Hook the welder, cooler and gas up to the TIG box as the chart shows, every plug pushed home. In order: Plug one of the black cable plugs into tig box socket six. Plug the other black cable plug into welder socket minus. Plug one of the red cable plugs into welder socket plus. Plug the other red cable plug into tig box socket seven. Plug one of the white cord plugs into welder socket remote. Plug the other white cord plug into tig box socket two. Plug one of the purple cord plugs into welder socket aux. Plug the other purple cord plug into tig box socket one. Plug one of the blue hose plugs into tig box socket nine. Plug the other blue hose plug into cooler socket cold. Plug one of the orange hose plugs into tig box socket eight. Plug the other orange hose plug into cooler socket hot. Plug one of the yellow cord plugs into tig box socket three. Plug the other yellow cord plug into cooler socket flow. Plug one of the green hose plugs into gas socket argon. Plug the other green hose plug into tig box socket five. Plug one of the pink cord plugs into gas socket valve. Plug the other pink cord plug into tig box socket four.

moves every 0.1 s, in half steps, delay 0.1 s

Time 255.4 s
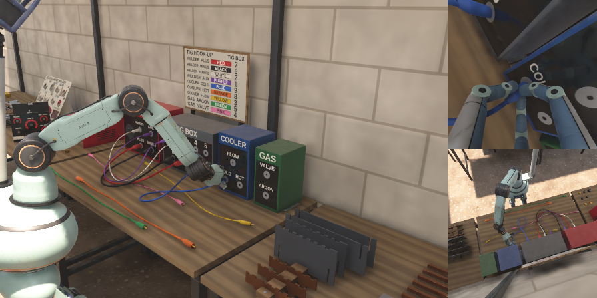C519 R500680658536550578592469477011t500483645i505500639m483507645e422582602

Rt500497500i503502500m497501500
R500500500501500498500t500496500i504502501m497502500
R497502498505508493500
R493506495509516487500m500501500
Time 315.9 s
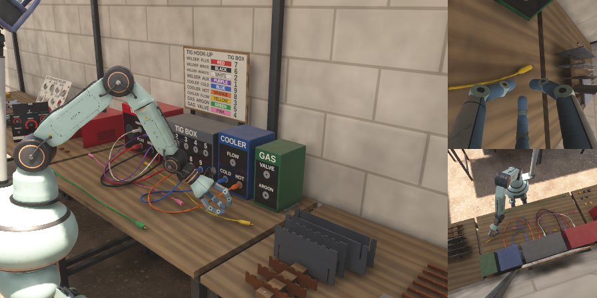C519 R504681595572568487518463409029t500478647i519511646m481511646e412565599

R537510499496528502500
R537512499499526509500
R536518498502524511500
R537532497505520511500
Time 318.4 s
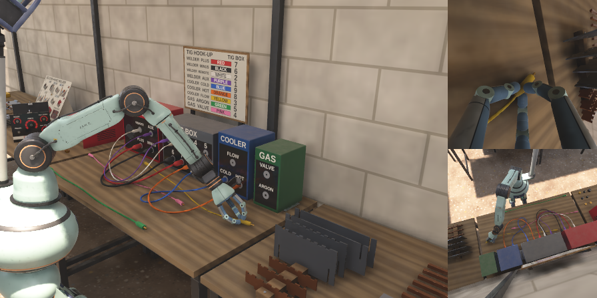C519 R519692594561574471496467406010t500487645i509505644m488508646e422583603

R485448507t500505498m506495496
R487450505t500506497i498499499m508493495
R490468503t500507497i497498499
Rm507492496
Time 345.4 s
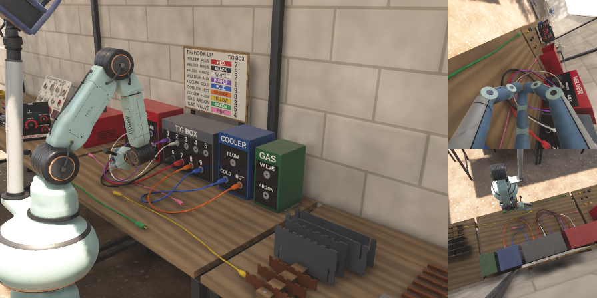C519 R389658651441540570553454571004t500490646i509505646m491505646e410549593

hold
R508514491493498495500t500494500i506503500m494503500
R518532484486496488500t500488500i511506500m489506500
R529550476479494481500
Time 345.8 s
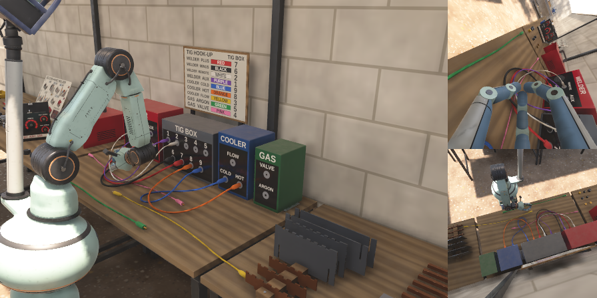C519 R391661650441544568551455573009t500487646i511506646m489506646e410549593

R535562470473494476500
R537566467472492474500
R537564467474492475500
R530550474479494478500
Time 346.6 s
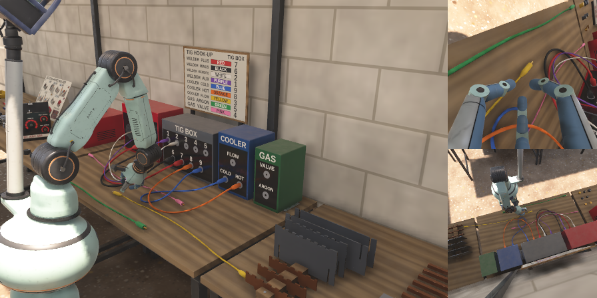C519 R402681639452574547535466588029t500478646i520511646m480511646e413551594

hold
hold
R488506514500496500500
R476512527500492500500
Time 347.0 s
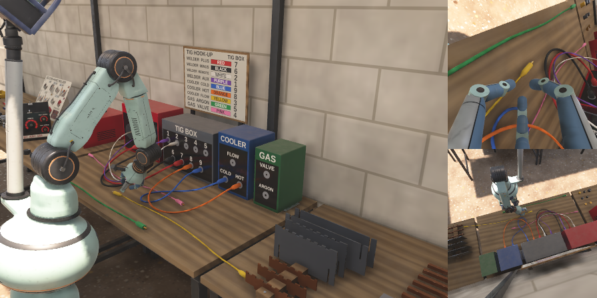C519 R402681640452574547534466588029t500478646i520511646m480511646e412551594

R468520536500488500500
R466530540500488500500
R471538531500492500500
R482542519500496500500
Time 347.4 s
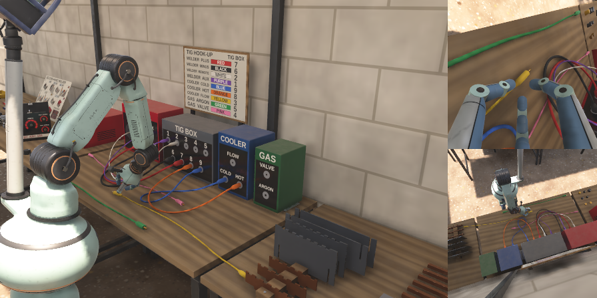C519 R395687648449574543527467590029t500478646i520511646m480511646e411555601

R492536509
R498524503
R500512500
hold
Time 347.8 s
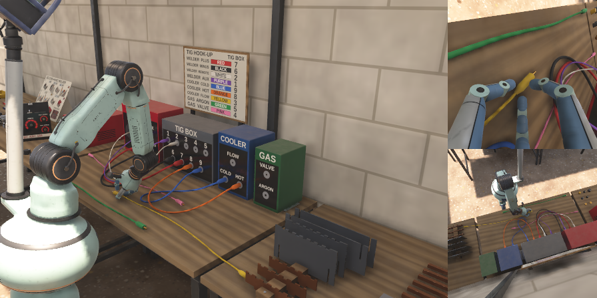C519 R393694650448574542526467591029t500478646i520511646m480511646e414562608

hold
Rt500499501
hold
Rt500498501
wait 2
R500504500
R500506500
R500506500t500497501
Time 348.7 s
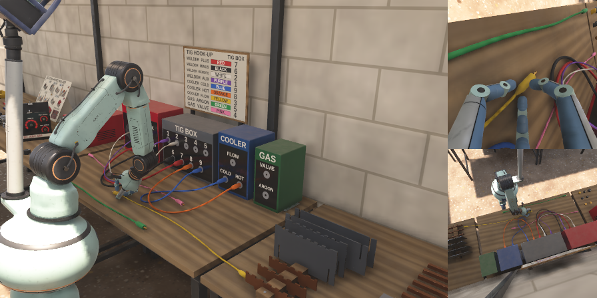C519 R393694649448574542526467591028t500479646i520511646m481511646e414562608

Rt500496501
Rm499500501
Rt500495502
hold
Rt500494502
hold
R501502503
R499498504t500493503m498500501
R497498505m498500501
R494500505m499500500
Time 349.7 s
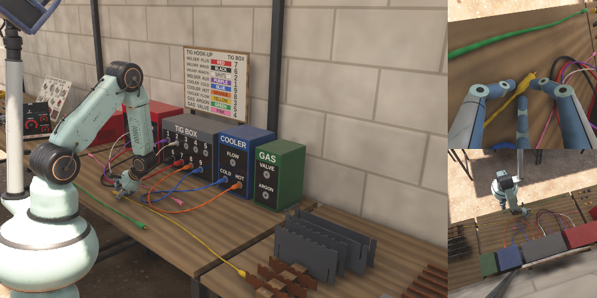C519 R393694650448574542526467591029t500477646i520511646m481511647e414562608

R495506504
R496510502m501500499
Rt500496501
hold
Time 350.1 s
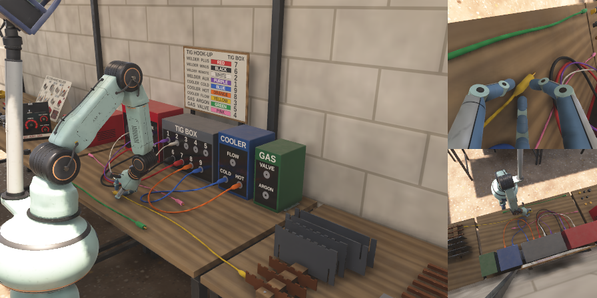C519 R393694650448574542526467591029t500477647i520511646m480511647e413562608

R499508504
Rt500495502
Rt500503501i496498500m505497500
R499510504t500510501i490495501m510494501
R499514504t500511500m509494500
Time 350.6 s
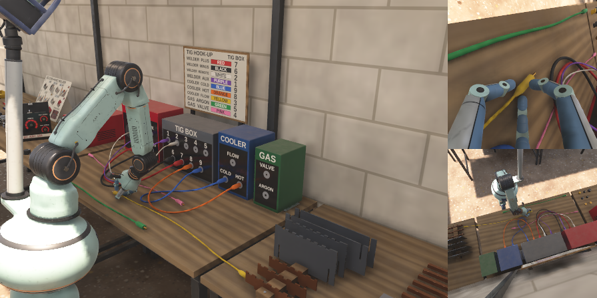C519 R392694650448574541526468591025t500480646i518510646m483510647e413562608

R499512504t500502499i496498498m504498498
R501510503t500504498i492495495m507494495
Rt500502499i494496496m505495496
R501510503i494496497
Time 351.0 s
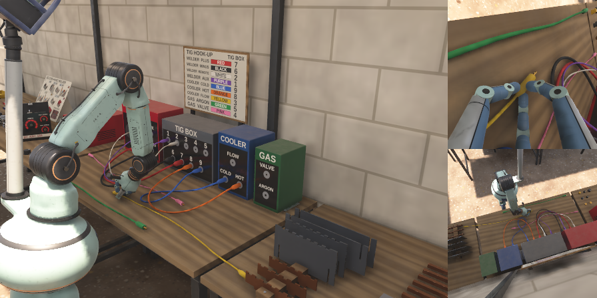C519 R392695650448574542526467591013t500487645i513508646m488509646e414563609

hold
R501508503
R497494505
R492478509
R478470519t500504498i497499499m506495497
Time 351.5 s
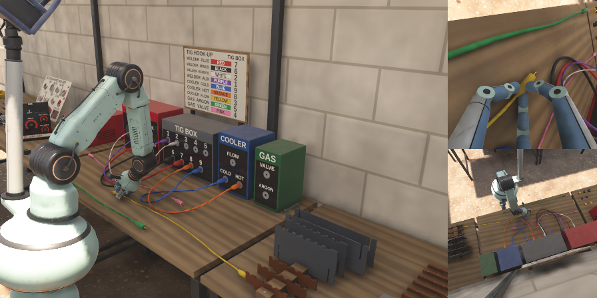C519 R392694651448574542526467591011t500486646i511506645m489509646e413563609

R464474528t500506497m507494497
R457482534t500507496i498499499m507493496
R456488536t500508496i497498499m508492495
R456490536t500508496i496498498
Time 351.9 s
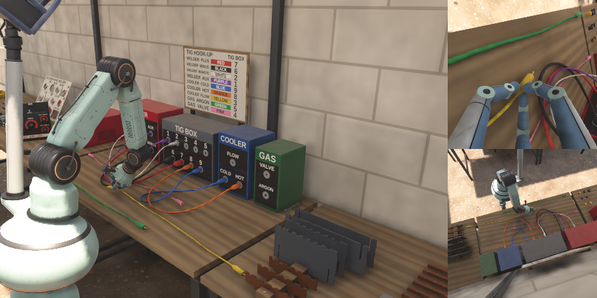C519 R385689656448575542526467591009t500487646i510505645m490508646e406558609

R456492536i496498499m508491495
R455494537
R455494537
R455496537
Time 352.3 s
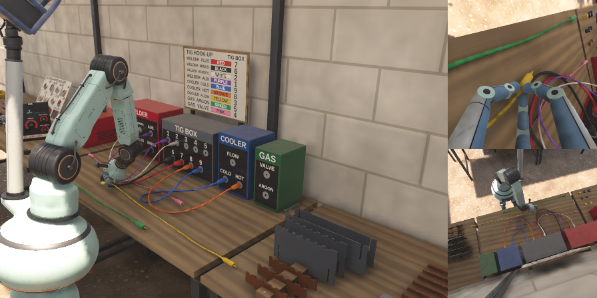C519 R375687665448574542526467591008t500487646i509505645m490508646e399557613

R455496537t500508496i498499499m508490494
R455496537
R458496537
R458496537
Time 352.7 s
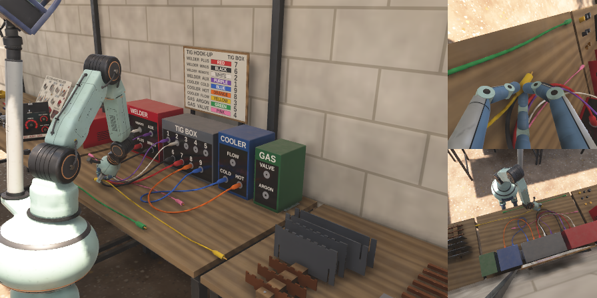C519 R365686673448574542526467591008t500487646i508505645m490508646e393558616

R455496537
R455496537t499509496i499499500m508489494
R458498537
R468498529
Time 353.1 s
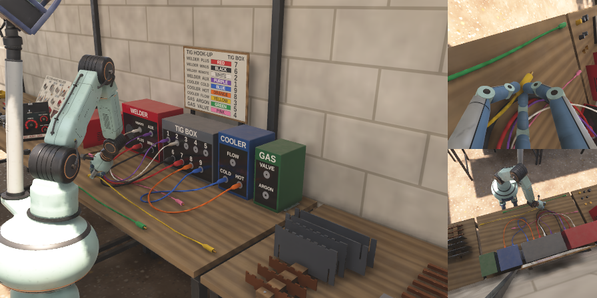C519 R355685681448574542526467591008t500487646i508505645m489507646e386559620

R479498520
hold
R499500502t499510495i500499500
R500500500
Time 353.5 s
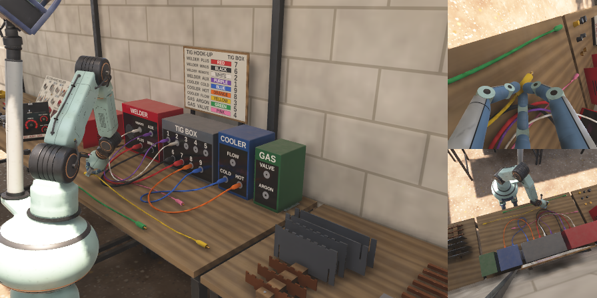C519 R350685686448574542526467591008t500487646i508505645m489507646e383559622

hold
hold
hold
hold
R503490499504504505500
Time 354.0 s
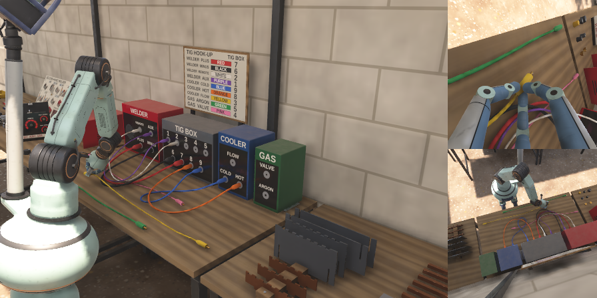C519 R350685686448574543526466590008t500487646i509505645m489507646e383560622

R504476498509512511500
R509462494516520516500
R515454496521526519500
R521450495523528520500
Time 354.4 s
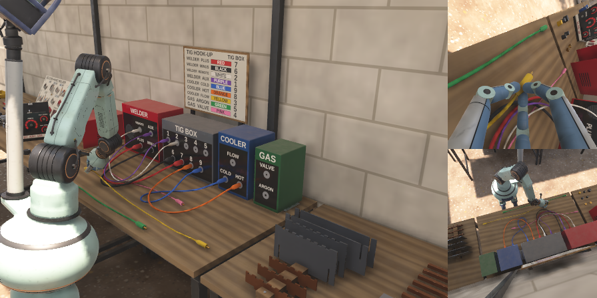C519 R351678686447565554539462584008t500487646i509505645m489507646e384557619

R525446495522530517500
R531446494523532516500t499510494i500499499m509488493
R536446493523534513500t499510495m508489493
R541448494522534510500t499511494i499499499m509488492
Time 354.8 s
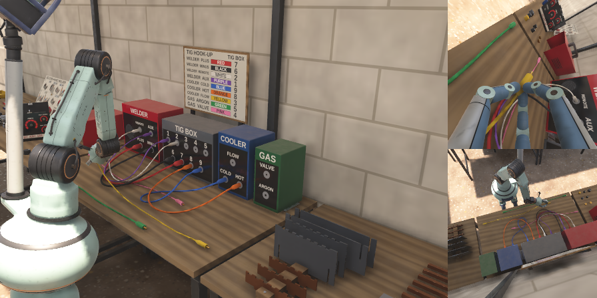C519 R358666685455547576562456565008t500487645i509505645m489507646e386553614

R548448494519534508500t499512494i498498499m511487491
R558450496517534507500t499513493i496497498m512486490
R566452499514534507500t499513493i497497498
R574458502508534506500t499512493
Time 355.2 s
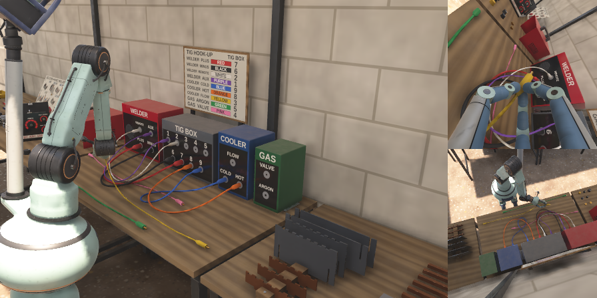C519 R370654684474533591579453540007t500487645i509505645m490507646e387549608

R580464506505534503500t499512494i498498499m512485491
R579474505502536501500
R573480506498540499500
R565488503498542496500t499513493m512485490
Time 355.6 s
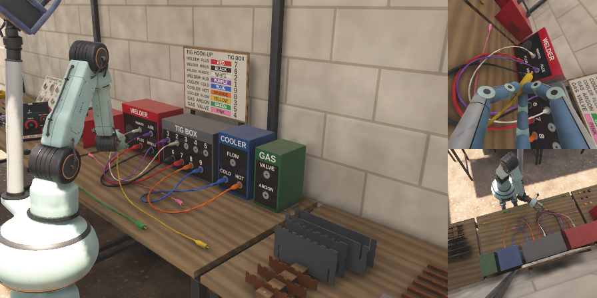C519 R388647685498530595587454516007t500487645i509504645m490507646e387544601

R560496497501542496500
R566504489505542496500
R574510487508540496500
R582518498501536498500
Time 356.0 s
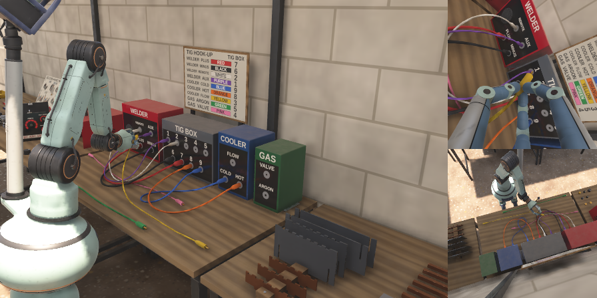C519 R403646684528528592587452488007t500487645i509504645m490507646e385544601

R586524513493534503500
R585528521488534504500
R583532527486534507500
R580532532482532512500
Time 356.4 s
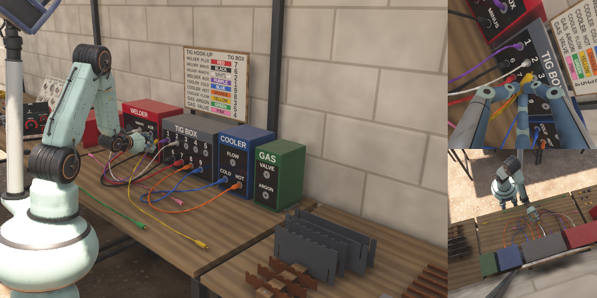C519 R423651686550533580582452468007t500487645i509504645m490507646e388548606

R576530537477530516500
R568524542479524517500
R556520543483516515500
R540512534489510509500
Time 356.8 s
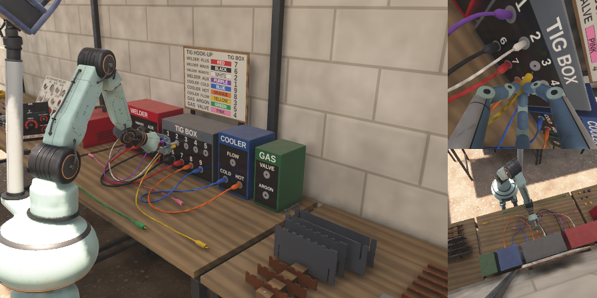C519 R439657694560550563580456459007t500487645i509504645m490507646e391551610

R524506521497504505500
R512500511t499510495i499499500m509487492
Rt499508496i499500500m507489494
Rt499509496
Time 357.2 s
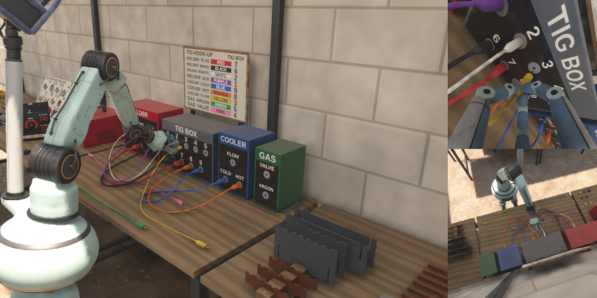C519 R444658698560554560580458458007t500487646i509504645m490507646e393554612

Rt499510495i500500499
Rt499510495
hold
hold
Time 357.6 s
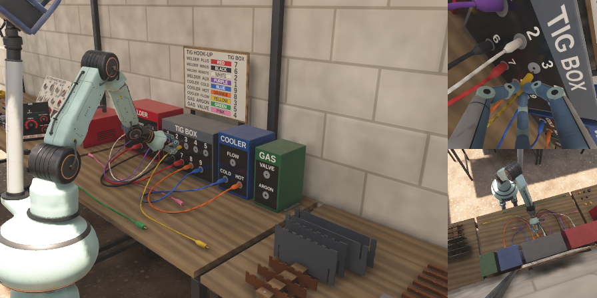C519 R444658698560553560580458458008t500487646i509505645m490507646e393554612

R503502507
R505502513500502500500
R508502513
R509502511
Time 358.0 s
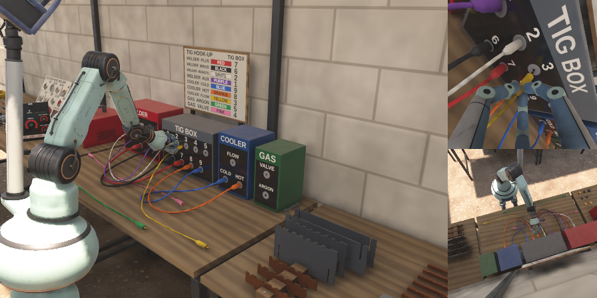C519 R445659700560553560580458457008t500487646i509505645m490507646e393554613

R509502508
R507502505
R505502503
R505502503
